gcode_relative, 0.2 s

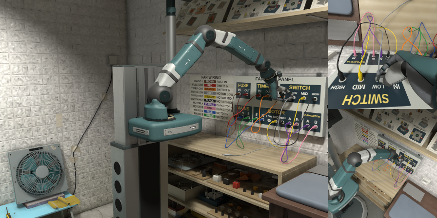R 311 670 303, 53 80 -30, -38 -9 -92, 1, tips 16 35 124, 16 57 125, 7 44 65. Base. Camera 1051 -822 457, -76 64 -14, 65 76 -1

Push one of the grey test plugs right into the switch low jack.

G91 G1 X0.3 Y2.2 Z0.0 A0.0 B0.0 C0.0 S0.3
M100 (thumb) -0.6 2.1 -1.0
M100 (index) 0.1 -3.3 -0.2
M100 (middle) -1.0 1.0 -1.1
